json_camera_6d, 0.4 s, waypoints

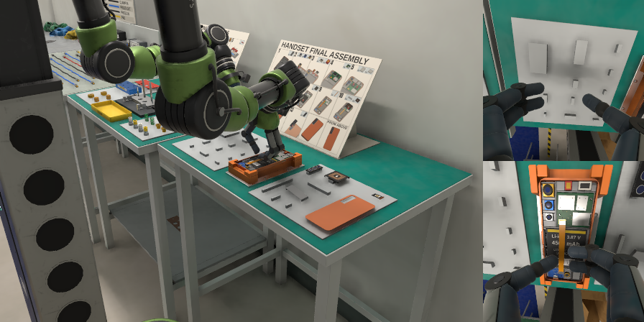R 51 -14 1156, -4 87 48, 70 37 -61, 13, tips 0 -15 129, 12 14 131, -12 14 131. L -38 -128 1322, 2 90 43, 60 34 -73, 52, tips 0 35 133, 12 -34 134, -12 -34 134. Base. Camera 527, -2 -90 -43
{"right": {"position": [0.051, -0.014, 1.156], "rotation": [0.717, -0.309, 0.625, 0.696, 0.374, -0.613], "gripper": 0.013, "thumb": [0.000, -0.015, 0.129], "index": [0.012, 0.014, 0.131], "middle": [-0.012, 0.014, 0.131]}, "left": {"position": [-0.038, -0.128, 1.322], "rotation": [0.800, -0.269, 0.535, 0.599, 0.336, -0.727], "gripper": 0.052, "thumb": [0.000, 0.035, 0.133], "index": [0.012, -0.034, 0.134], "middle": [-0.012, -0.034, 0.134]}, "base": [0.000, 0.000, 0.000]}

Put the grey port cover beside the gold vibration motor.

{"right": {"position": [0.060, -0.008, 1.143], "rotation": [0.293, -0.413, 0.863, 0.953, 0.197, -0.229], "gripper": 0.013, "thumb": [0.000, -0.015, 0.130], "index": [0.012, 0.015, 0.132], "middle": [-0.012, 0.014, 0.131]}, "left": {"position": [-0.038, -0.128, 1.322], "rotation": [0.800, -0.269, 0.536, 0.599, 0.336, -0.726], "gripper": 0.053, "thumb": [0.000, 0.035, 0.132], "index": [0.012, -0.034, 0.133], "middle": [-0.012, -0.034, 0.133]}, "base": [0.000, 0.000, 0.000]}
